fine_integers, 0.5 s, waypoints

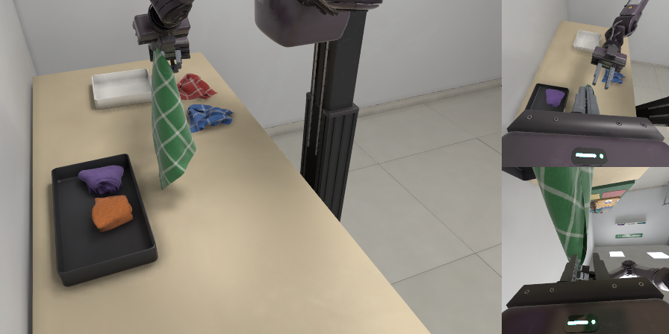R 419 32 342, 17 98 -5, -98 17 0, 28. L 464 104 428, 7 -74 -67, -100 -10 0, 2. Base. Camera 620 1109 803, -30 -75 -60, -93 37 0
41941,3173,34231,-11135,13285,10588,2839,46398,10427,42772,18170,-16481,8086,178,0,0,0

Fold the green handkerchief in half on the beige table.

41976,3239,34345,-11117,13280,10581,2839,46389,10390,42781,18160,-16489,8087,286,-3,-15,-5
